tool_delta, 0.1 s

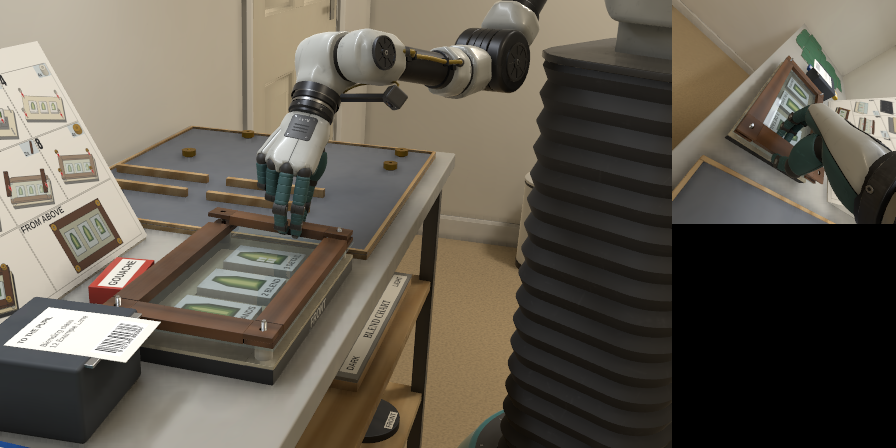R -42 371 988, -12 99 -2, -26 -5 -96, 25, tips 15 26 124, 24 66 125, 6 65 125, -10 43 56, -22 42 51. Base. Camera 434, 1 35 94, 100 -3 0

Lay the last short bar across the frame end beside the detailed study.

R501499504501500500485t501518495i499493499m499491498r500499500l501500500 B500500500
